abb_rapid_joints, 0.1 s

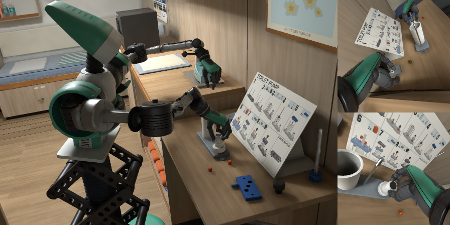R joints 104 24 -103 105 54 -71 86, 517 21 887, 0 1 -100, 100 8 0, 23, tips 14 25 125, 24 64 125, 6 63 125, -10 43 56, -22 42 51. L joints 92 84 -77 96 114 -68 -42, 493 378 974, -1 0 -100, -64 77 0, 11, tips 15 -28 124, 15 -66 126, 6 -44 74, -10 -40 66, -22 -39 60. Torso joints 219. Base. Camera 492 -1128 1550, -13 90 -42, 99 10 -10
T_ROB_R: MoveAbsJ [103.6,24.2,-103.4,105.2,53.5,-71.3,86.1], vmax, fine, tool0;
T_ROB_R: g_MoveTo 23.3;
T_ROB_R: Set_thumb [14.2,25.2,124.7];
T_ROB_R: Set_index [23.8,64.3,125.1];
T_ROB_R: Set_middle [6.4,62.7,125.0];
T_ROB_R: Set_ring [-9.9,43.1,55.7];
T_ROB_R: Set_little [-21.8,41.5,50.6];
T_ROB_L: MoveAbsJ [91.9,84.0,-77.0,96.1,114.1,-67.7,-41.8], vmax, fine, tool0;
T_ROB_L: g_MoveTo 11.5;
T_ROB_L: Set_thumb [15.4,-28.1,124.2];
T_ROB_L: Set_index [15.3,-65.6,125.6];
T_ROB_L: Set_middle [6.4,-43.6,74.2];
T_ROB_L: Set_ring [-9.9,-40.2,66.0];
T_ROB_L: Set_little [-21.5,-38.9,59.8];
Set_torso [218.6];
Set_base [0.0,0.0,0.0];

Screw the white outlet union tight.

T_ROB_R: MoveAbsJ [103.2,21.9,-102.7,103.5,53.6,-76.0,91.6], vmax, fine, tool0;
T_ROB_R: g_MoveTo 8.5;
T_ROB_R: Set_thumb [20.9,55.3,114.6];
T_ROB_R: Set_index [21.8,52.8,121.5];
T_ROB_R: Set_middle [6.1,51.3,120.0];
T_ROB_R: Set_ring [-10.0,43.3,55.5];
T_ROB_R: Set_little [-21.0,40.7,51.3];
T_ROB_L: MoveAbsJ [91.9,83.9,-77.0,95.9,114.1,-67.7,-41.9], vmax, fine, tool0;
T_ROB_L: g_MoveTo 11.8;
T_ROB_L: Set_thumb [15.3,-28.0,124.2];
T_ROB_L: Set_index [15.7,-65.3,125.5];
T_ROB_L: Set_middle [6.3,-43.7,74.4];
T_ROB_L: Set_ring [-10.0,-40.3,65.4];
T_ROB_L: Set_little [-21.3,-38.8,59.8];
